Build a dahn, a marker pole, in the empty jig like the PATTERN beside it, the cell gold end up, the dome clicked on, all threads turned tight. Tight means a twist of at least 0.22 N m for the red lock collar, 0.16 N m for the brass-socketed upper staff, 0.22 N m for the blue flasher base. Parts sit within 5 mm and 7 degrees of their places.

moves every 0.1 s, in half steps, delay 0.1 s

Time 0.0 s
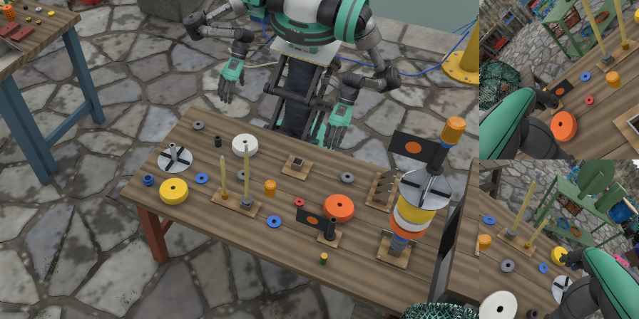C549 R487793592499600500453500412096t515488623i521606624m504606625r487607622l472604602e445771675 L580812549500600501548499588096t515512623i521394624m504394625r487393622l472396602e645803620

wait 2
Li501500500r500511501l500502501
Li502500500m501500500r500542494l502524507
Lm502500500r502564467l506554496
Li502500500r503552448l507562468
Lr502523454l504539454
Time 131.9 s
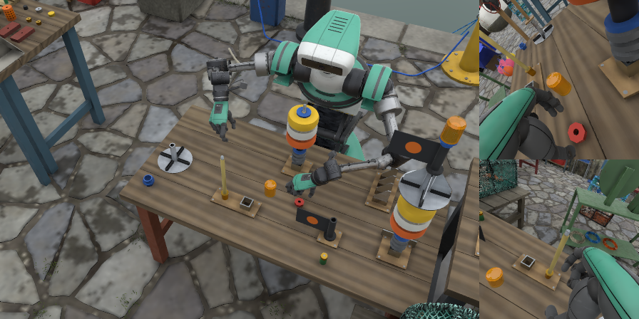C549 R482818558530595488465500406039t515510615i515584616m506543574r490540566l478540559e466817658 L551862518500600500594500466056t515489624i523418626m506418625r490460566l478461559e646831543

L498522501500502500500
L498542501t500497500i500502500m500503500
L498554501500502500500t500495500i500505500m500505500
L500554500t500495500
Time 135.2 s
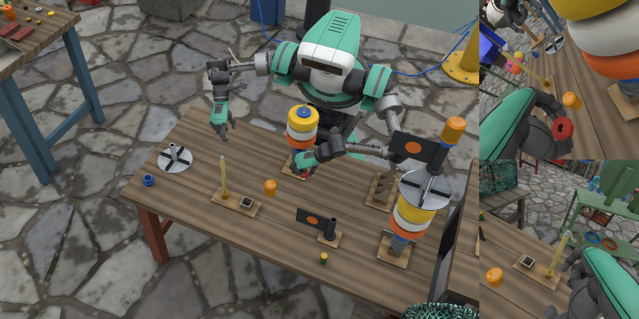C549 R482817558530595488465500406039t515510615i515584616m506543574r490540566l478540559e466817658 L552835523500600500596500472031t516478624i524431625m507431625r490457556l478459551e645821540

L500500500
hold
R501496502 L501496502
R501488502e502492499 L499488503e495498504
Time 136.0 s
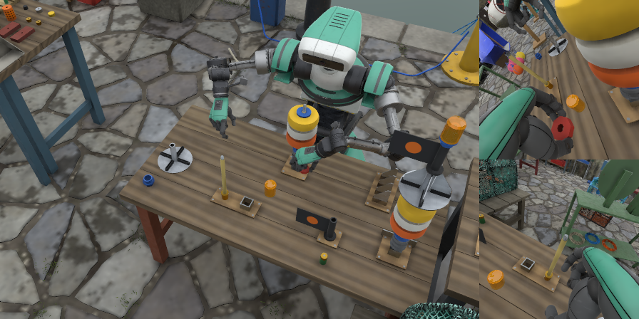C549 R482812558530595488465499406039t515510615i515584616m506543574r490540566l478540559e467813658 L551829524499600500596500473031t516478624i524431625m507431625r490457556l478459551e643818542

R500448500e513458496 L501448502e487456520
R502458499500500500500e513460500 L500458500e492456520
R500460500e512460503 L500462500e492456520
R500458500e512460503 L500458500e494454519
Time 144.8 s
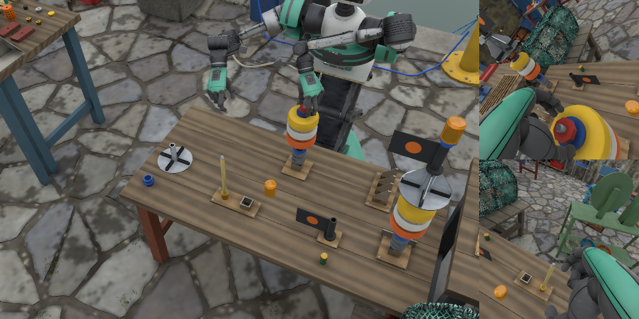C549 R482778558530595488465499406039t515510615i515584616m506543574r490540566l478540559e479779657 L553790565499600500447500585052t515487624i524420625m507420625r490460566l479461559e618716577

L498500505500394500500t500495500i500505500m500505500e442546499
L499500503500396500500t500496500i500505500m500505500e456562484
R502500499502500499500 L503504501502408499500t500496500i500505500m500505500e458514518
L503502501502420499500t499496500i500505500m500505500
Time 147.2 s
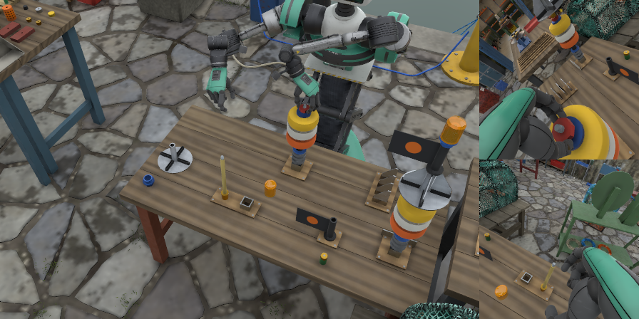C549 R482778558531594489465500406039t515510615i515584616m506543574r490540566l478540559e479779657 L552790565499600501433499574030t516480624i524434625m506434625r490459557l478459552e618716577

L498504501500610500500r500499499l500499499e581484478
L498504501502610499500
L500504500501610497500e595508471
L501506502500610500500
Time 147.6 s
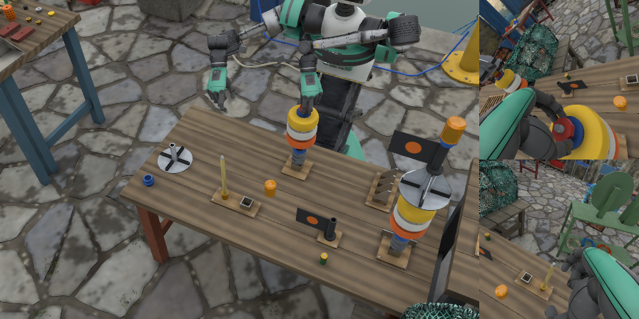C549 R482777558531594488465500406039t515510615i515584616m506543574r490540566l478540559e479779657 L551790565500600501508499600030t515480624i524434625m506434625r490458556l478458551e636715572

L499506503502610499500e596536469
L500506504502608499500
L502508504502606499500e576554474
L501508502502598499500e558552478
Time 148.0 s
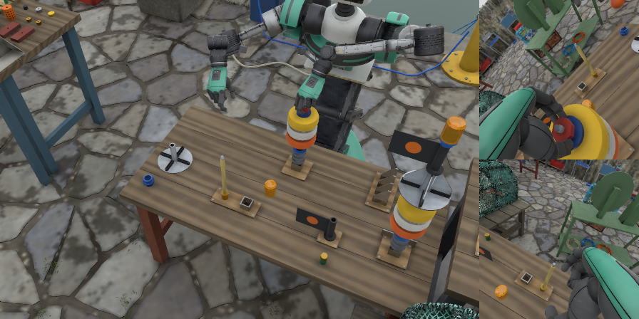C549 R482777558531594488465500406039t515510615i515584616m506543574r490540566l478540559e479779657 L551790565500600500571500570030t515480624i524434625m506434625r490458556l478458551e651721567

L501506502502590499500e534554479
L501508502502588499500e519552480
L501508502502588499500e500556478
L501506502504588498500e483562475
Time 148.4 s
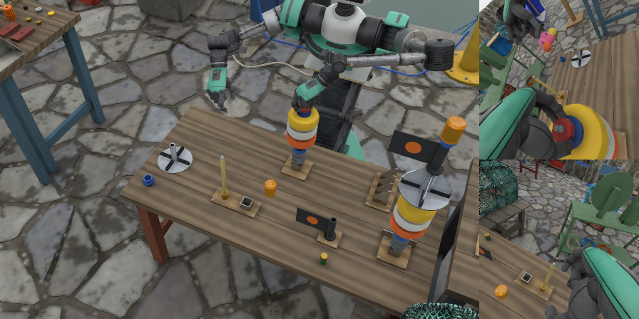C549 R482777558531594489465500406039t515510615i515584616m506543574r490540566l478540559e479779657 L551790565500600499600500508030t515480624i524435625m506434625r490458556l478458551e660732563

L503506501504596498500t499482496i499508498r500499499
L501506502504606498500
L501506502504610498500e421546485
L503504501504612498500
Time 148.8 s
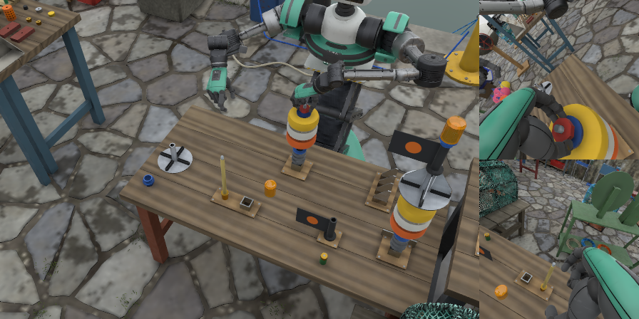C549 R482777558531595489465500406039t515510615i515584616m506543574r490540566l478540559e479779657 L551790565500600499575500434030t515480624i524435625m506434625r490457556l478458550e648746557

L503504501503612496500e400518505
L502504499501610497500
L500504500501602497500e403504521
L500502500501590497500t500485497i499507499m500507498
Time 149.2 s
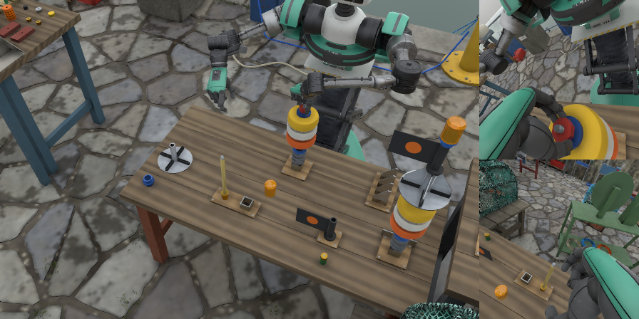C549 R482777558531595489465500406039t515510615i515584616m506543574r490540566l478540559e479779657 L552790566499600500504500400030t515480624i524435625m506434625r490457555l478458550e627749559

L500502500500560496500t500494499i500503499m500503499
Lt500501500i500500499m500499500
L502502499499478498500t500501500i500499500e515496495
L501504497500438500500t499501500i500498500m500498500
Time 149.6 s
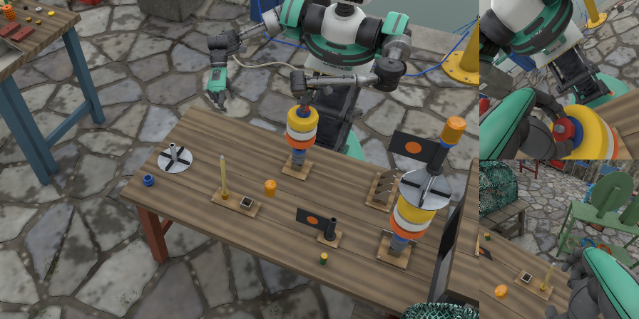C549 R482777558531594489465500406039t515510615i515584616m506543574r490540566l478540559e479779657 L552790566499600500469500405032t515481624i524434625m506433625r490457555l478458550e620749561

L502502499500410500500t500502500i500497500m500498500e581498478
L500502500500396500500t500504500i499495500m500495500r500500501
L500500500499390503500t500506500i499491500m500490500r500501502l500501501e607488488
L500500500499388503500t500502500r500502506l500501504
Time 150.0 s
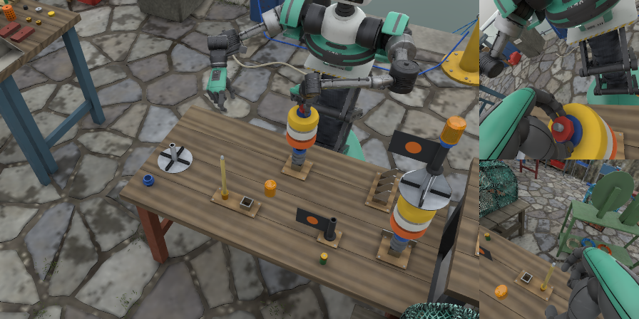C549 R482778558531594489465500406039t515510615i515584616m506543574r490540566l478540559e479779657 L552791565501600500528499404038t515483624i524430625m507430625r490457556l478458550e635749558

L501498502501388502500t501499500m500495500r500501504l501502507e597472506
L501498502501390502500r500501506l501502506e579456515
L500498500499396503500r500501505l500501502
L500500500499406503500r500501505l500500502e538430528
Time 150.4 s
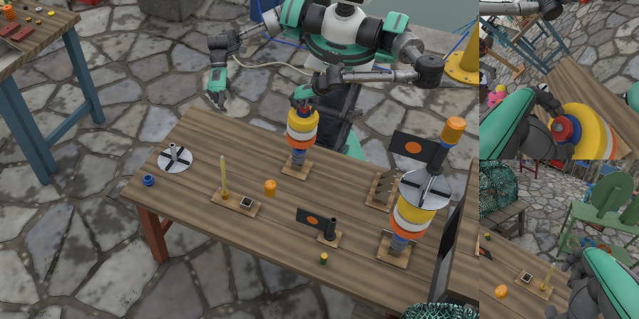C549 R482777558531594489465500406039t515510615i515584616m506543574r490540566l478540559e479779657 L552791565501600500593499464047t515485624i523423625m507422625r490459562l479460557e658739560

L502500499499412503500r500500502e518414536
L502498499499412503500r500500501
L500496500499412503500l501500501
L500498500500410500500
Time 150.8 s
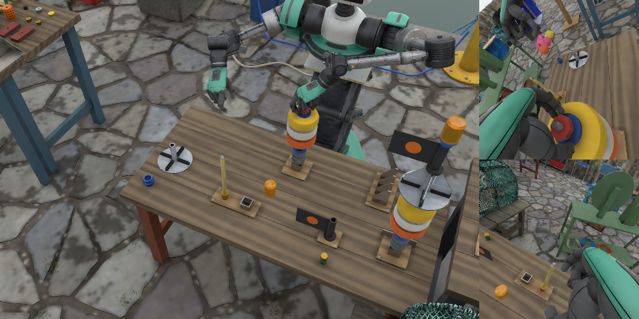C549 R482777558531594489465500406039t515510615i515584616m506543574r490540566l478540559e479779657 L552791565500600500598500521047t515484625i523423625m507422625r490460565l478460558e659726565

L502498499500404500500
L499498498498398501500l500501501
L499498498498392501500
L500498500498390501500e398466537
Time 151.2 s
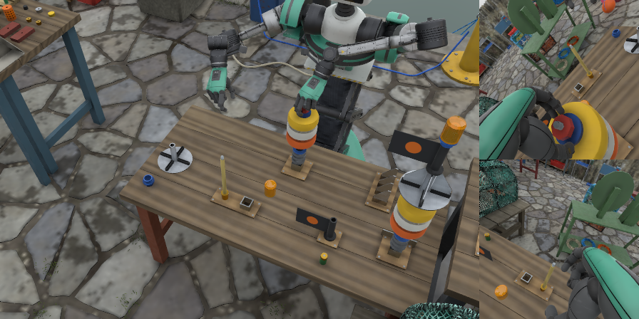C549 R482777558531595489465500406039t515510615i515584616m506543574r490540566l478540559e479779657 L552791565499600501554500584047t515484625i523423625m507422625r490460566l479461559e644713573

L501498502497388499500e396492524
L499498503499388498500
L500500504502390499500
L500500504500390500500
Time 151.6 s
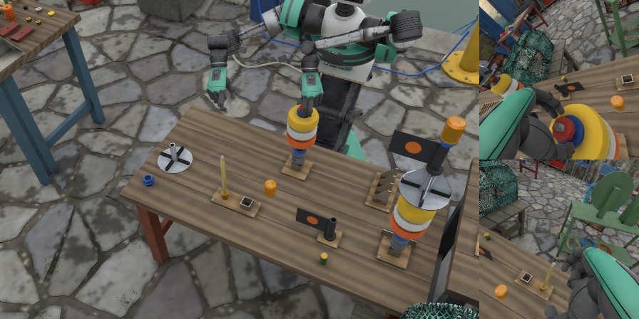C549 R482778558531595489465500406039t515510615i515584616m506543574r490540566l478540559e479779657 L552791565499600500484500599047t515484625i523423625m507422625r490460566l479461560e628712577

L500500504500390500500
L498498505502390499500t500495500i500504500m500505500e439558490
L497498504501390502500e455584467
L501504502502404499500t500495500i500504500m500505500e462542496
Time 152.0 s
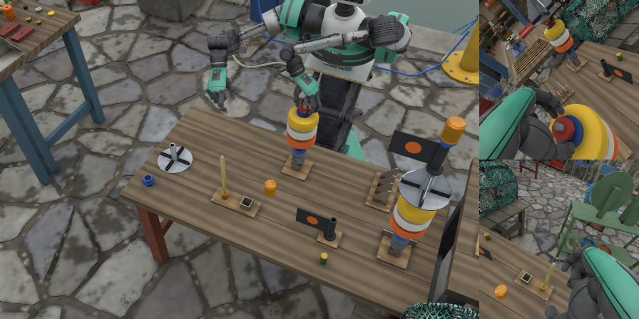C549 R482777558531594488465500406039t515510615i515584616m506543574r490540566l478540559e479779657 L552790566499600500412499547043t515482625i523425625m507424625r490460566l479461560e610724576

L503504501503424496500t500495500i500504500m500505500e457474552
L502496504500438500500i500504500m500505500
L499494503499458503500t500501500i500504500m500505500
L500498500501482502500i500504500m500500499
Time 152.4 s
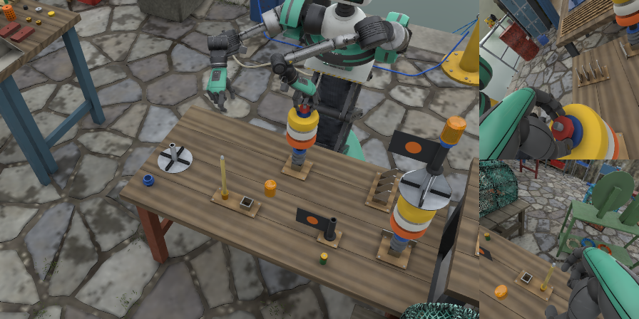C549 R482777558531594489465500406039t515510615i515584616m506543574r490540566l478540559e479779657 L552791566500600500400500493034t515479625i523429625m507430626r490460566l479461560e602718587

Lt500494499i500501500m500502499
L501500497500500500500t501487497i500503499m500505498r500499498l500499498
Lt501483496i499506498m499507498r500500497l501500497
Lt501488498i499506499l501499497
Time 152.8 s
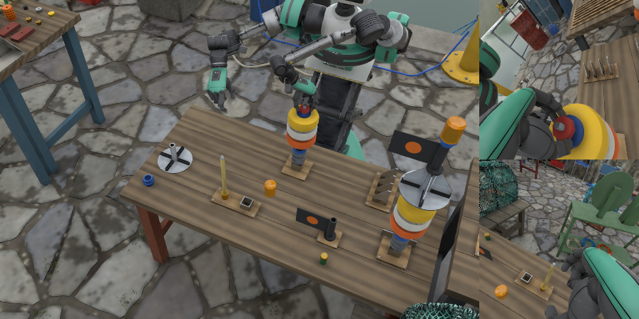C549 R482778558531594489465500406039t515510615i515584616m506543574r490540566l478540559e479779657 L552791565500600500401500489032t515478624i524430625m507431625r490460565l479461559e602718588

Lt501488498r500500497l501499497
Li500507499r500500497
Ll500500498
L503500501500520500500t502487497r500500497l500500498
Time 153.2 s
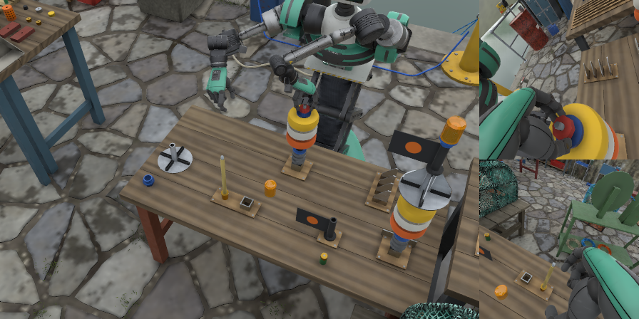C549 R482777558531594489465500406039t515510615i515584616m506543574r490540566l478540559e479779657 L552791566500600500401500489031t514477624i523430625m506431625r490460562l479460555e602718588

L503500501500554500500t502486497l500500498e523496480
L503500501502584499500i499507498r500499497l500499498e543504457
L502500499502600499500t501485497m500507498l500499498e553510445
L499500498500606500500t500483496i499508498
